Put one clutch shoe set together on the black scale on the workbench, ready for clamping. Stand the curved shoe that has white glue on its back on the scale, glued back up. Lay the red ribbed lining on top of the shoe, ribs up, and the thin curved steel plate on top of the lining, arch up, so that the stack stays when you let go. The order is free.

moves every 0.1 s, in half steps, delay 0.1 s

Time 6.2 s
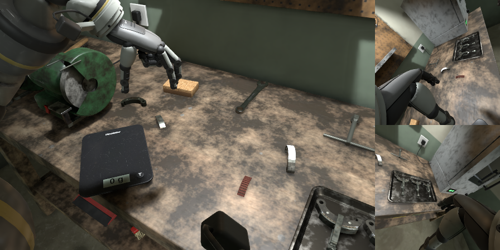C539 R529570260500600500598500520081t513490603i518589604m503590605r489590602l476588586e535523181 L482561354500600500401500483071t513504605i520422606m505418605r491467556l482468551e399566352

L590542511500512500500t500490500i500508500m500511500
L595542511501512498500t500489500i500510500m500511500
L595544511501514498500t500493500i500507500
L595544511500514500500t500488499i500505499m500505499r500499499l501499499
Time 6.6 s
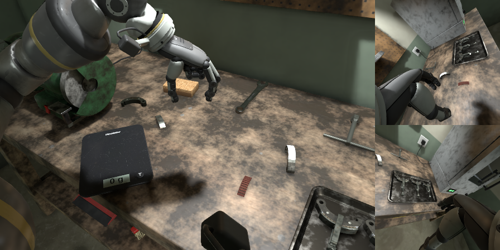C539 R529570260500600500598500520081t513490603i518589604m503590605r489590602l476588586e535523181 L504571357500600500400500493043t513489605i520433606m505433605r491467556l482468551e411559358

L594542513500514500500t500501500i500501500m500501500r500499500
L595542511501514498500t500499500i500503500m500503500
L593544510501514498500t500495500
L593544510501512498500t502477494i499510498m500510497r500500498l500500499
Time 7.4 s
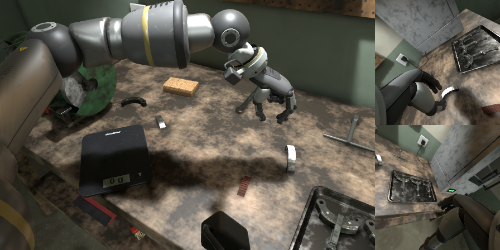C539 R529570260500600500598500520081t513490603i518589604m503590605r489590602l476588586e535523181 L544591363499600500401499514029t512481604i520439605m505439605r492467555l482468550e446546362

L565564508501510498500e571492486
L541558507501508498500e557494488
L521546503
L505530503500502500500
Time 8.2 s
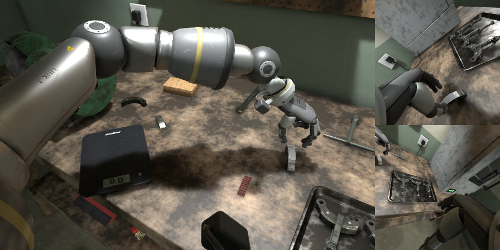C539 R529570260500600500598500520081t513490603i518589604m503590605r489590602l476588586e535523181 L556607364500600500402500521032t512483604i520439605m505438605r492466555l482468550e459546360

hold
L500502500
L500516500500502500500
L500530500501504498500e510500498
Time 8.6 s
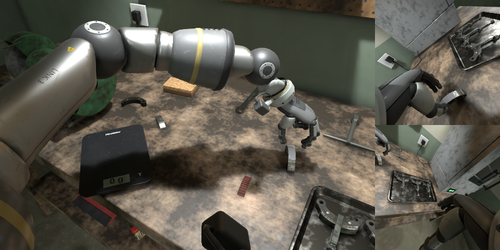C539 R529570260500600500598500520081t513490603i518589604m503590605r489590602l476588586e535523181 L556609365500600500402500522032t512483604i520439605m505438605r492466555l482468550e459546360

L501534498e510502498
L503528499500502500500e511500496
L500520500e508500497
L500512500e505498498
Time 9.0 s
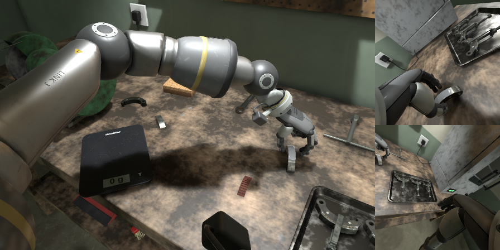C539 R529570260500600500598500520081t513490603i518589604m503590605r489590602l476588586e535523181 L556615364500600500403500524032t512483604i520439605m505438605r492466555l482468550e461546359

L500506500e503498499
hold
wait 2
Lt500496500i500504500m500504500
Lt500495500i500505500m500505500
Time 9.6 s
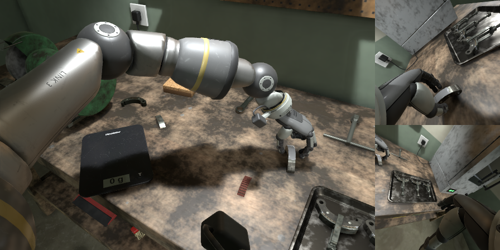C539 R529570260500600500598500520081t513490603i518589604m503590605r489590602l476588586e535523181 L556615364500600500403500524032t512483604i520439605m505438605r492466555l482468550e462546359

Lt500495500i500505500m500505500
Lt500496500i500505500m500505500
Lt500497500i500505500m500505500
Lt500497500i500505500m500505500
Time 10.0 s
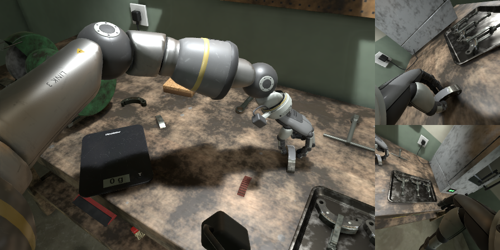C539 R529570260500600500598500520081t513490603i518589604m503590605r489590602l476588586e535523181 L556616364500600500403500524021t513478604i520445605m505444605r492466555l482468550e462546359

Lt500497500i500505500m500505500
Lt500496500i500506500m500505500
Lt500499500i500502500m500501500
Lt501494498i499502498m500502498r500500499
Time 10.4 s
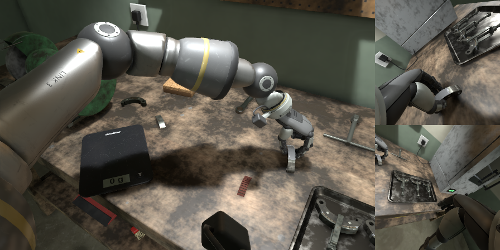C539 R529570260500600500598500520081t513490603i518589604m503590605r489590602l476588586e535523181 L556615364500600500403500524013t513476605i521450606m505450606r492466555l482468550e462546359

Lt501492497i499503498m500502498r500500497l501500498
Lt501491498i499504499m500504499
Li499505499m500504499l501500498
Lr500500498l500500498
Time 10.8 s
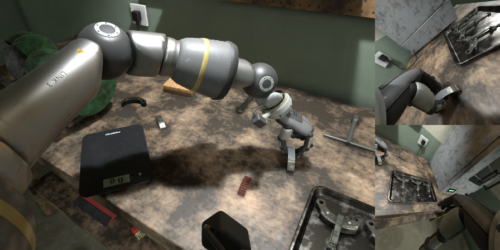C539 R529570260500600500598500520081t513490603i518589604m503590605r489590602l476588586e535523181 L556616364500600500403500524012t513475604i520450606m505450605r492466553l483468548e462546359

Lr500500498l500500498
hold
Lr500500498l500499498
L500488500500498500500
L500466500
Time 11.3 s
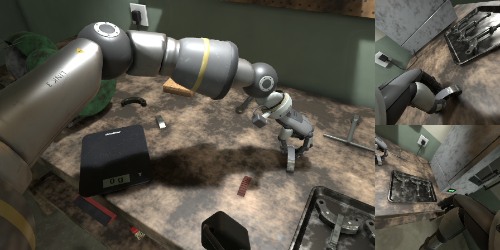C539 R529570260500600500598500520081t513490603i518589604m503590605r489590602l476588586e535523181 L556615364500600500403500523012t513475604i520450606m506450606r492467550l482467545e462546359

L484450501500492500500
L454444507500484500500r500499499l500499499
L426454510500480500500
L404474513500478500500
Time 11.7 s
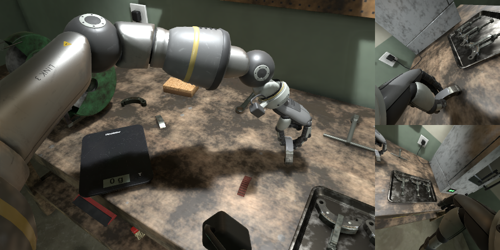C539 R529570260500600500598500520081t513490603i518589604m503590605r489590602l476588586e535523181 L550605365500600500401500515012t513475605i520450606m506450605r492466549l482466544e449542362

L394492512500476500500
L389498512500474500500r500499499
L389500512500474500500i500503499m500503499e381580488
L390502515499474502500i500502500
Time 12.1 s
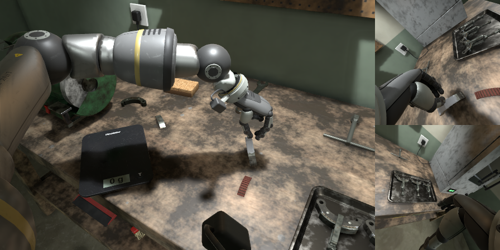C539 R529570260500600500598500520081t513490603i518589604m503590605r489590602l476588586e535523181 L527603367501600500400501497001t514468603i519454604m505453604r492465548l482466544e423556361

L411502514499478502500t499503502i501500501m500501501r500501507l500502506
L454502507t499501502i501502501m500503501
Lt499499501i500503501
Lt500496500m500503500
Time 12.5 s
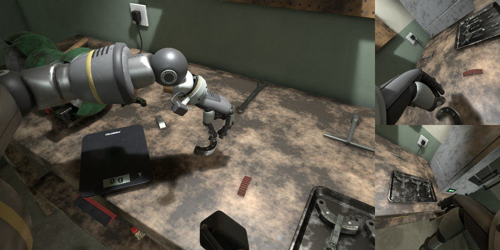C539 R529570260500600500598500520081t513490603i518589604m503590605r489590602l476588586e535523181 L512603369501600500401501485001t513469604i520456605m505456605r492466554l482468549e411565357

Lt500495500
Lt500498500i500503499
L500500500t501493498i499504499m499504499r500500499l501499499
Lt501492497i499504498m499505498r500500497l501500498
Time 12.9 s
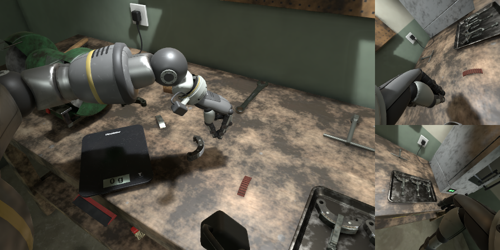C539 R529570260500600500598500520081t513490603i518589604m503590605r489590602l476588586e535523181 L512603369500600500401500485000t513466605i520458605m505457605r492466555l482468550e411565357

L498502499500492500500t500495498i499502499m500502499r500500498
R500500500 L497504501500478500500t500508500i501489502m501489501r499500500l501500500
L496506503500466500500t500523501i502473502m501478501r500500502l500500501
L496506505501462498500t500528500i502468501m500471500r500500502
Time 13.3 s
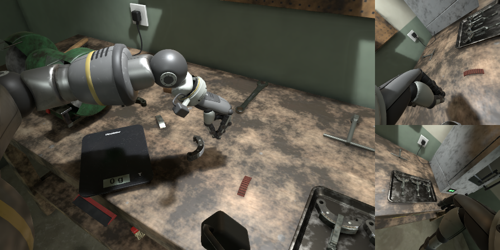C539 R529570260500600500598500520081t513490603i518589604m503590605r489590602l476588586e535523181 L512604369500600500403500478000t512467604i519459605m505456605r492466553l483467548e411565357

L496506505501460498500i500479498m500479499l500500501
L496506503500460500500i499489498r500500501l500500501
L497506501500462500500
L496506503500462500500
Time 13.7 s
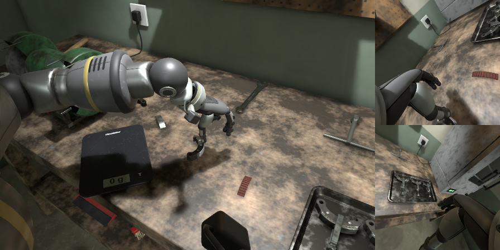C539 R529570260500600500598500520081t513490603i518589604m503590605r489590602l476588586e535523181 L511605370501600501415501448053t512494604i520428606m506428605r492466555l482467550e411566357

L496506505500462500500
L496504503500462500500
L497504501500462500500
L498506504501460498500
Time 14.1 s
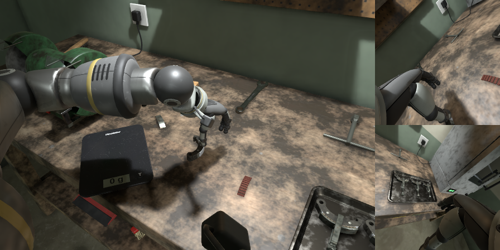C539 R529570260500600500598500520081t513490603i518589604m503590605r489590602l476588586e535523181 L510606371500600501433501426055t512495604i520427606m506427605r492466555l482467550e415564359

L498506504501460498500
L496506503500462500500
L496504503500462500500
L496504503500462500500
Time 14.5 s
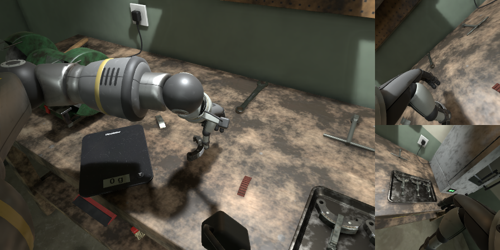C539 R529570260500600500598500520081t513490603i518589604m503590605r489590602l476588586e535523181 L509608371501600501457502410055t512495604i520427606m506427605r492466555l482467550e420559361

L496506503500462500500
L496506503500460500500
L496504503500460500500
L496504503502462501500
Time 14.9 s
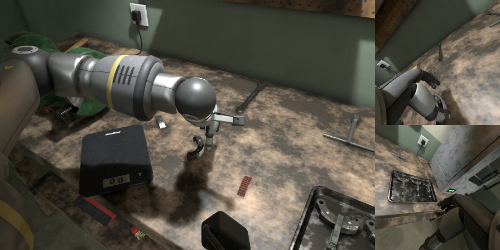C539 R529570260500600500598500520081t513490603i518589604m503590605r489590602l476588586e535523181 L509609372501600502485502401055t512495604i520427606m506427605r492466555l482467550e428553362

L496506503501462503500
L496506503499462502500
L498504504500462500500e538478499
L496504503500462500500
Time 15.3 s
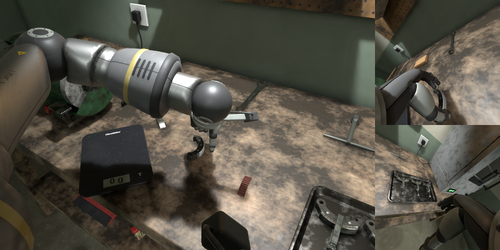C539 R529571260500600500598500520081t513490603i518589604m503590605r489590602l476588586e535523181 L508610373499600502514502401055t512495604i520427606m506427605r492466555l482467550e436547363

L497506501500462500500
L498506504500460500500
L496506503500460500500
L496504503500462500500
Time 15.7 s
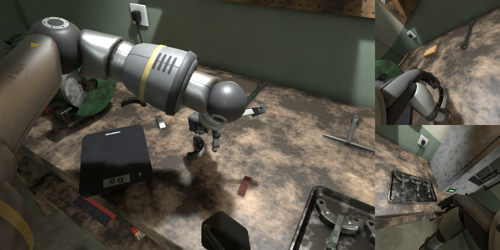C539 R529570260500600500598500520081t513490603i518589604m503590605r489590602l476588586e535523181 L507611373499600502538502408055t512495604i520427606m506427605r492466555l482467550e442544362

L496504503502462501500
L498506504502462501500
L496506503500462500500
L496504503500462500500e524502496
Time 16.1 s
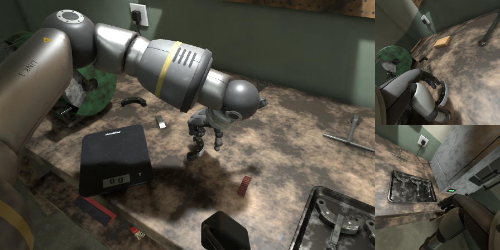C539 R529570260500600500598500520081t513490603i518589604m503590605r489590602l476588586e535523181 L506612374498600503566503425055t512495604i520427606m506427605r492466555l482467550e450541361

L496506503500462500500
L496506503500462500500
L496506505500462500500
L496506505500462500500
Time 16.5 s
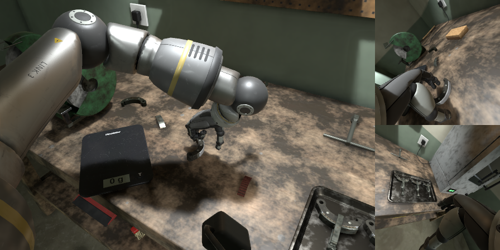C539 R529571260500600500598500520081t513490603i518589604m503590605r489590602l476588586e535523181 L506613375497600502585503447055t512495604i520427606m506427605r492466555l482467550e454541361

L496506503500466500500
L499504502500476500500
L499502502499486502500
hold
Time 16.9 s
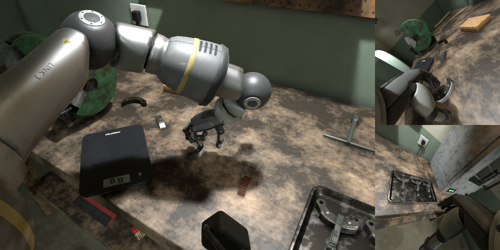C539 R529570260500600500598500520081t513490603i518589604m503590605r489590602l476588586e535523181 L505614375497600501594503467055t512495604i520427606m506427605r492466555l482467550e457541360

L500500500500498500500
hold
hold
Lt502490500i498500499m498500500
Lt501491501i498500500
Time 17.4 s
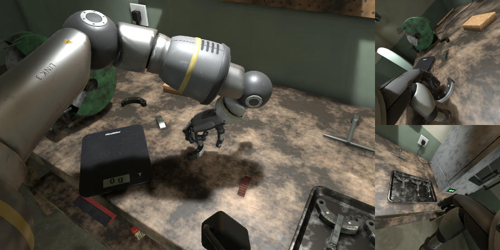C539 R529570260500600500598500520081t513490603i518589604m503590605r489590602l476588586e535523181 L505614375497600501595503468055t512494604i520427606m506427605r492466555l482467550e457541360

Lt501492500i498500500
Lt501492500
Lt501492500
Lt501493500
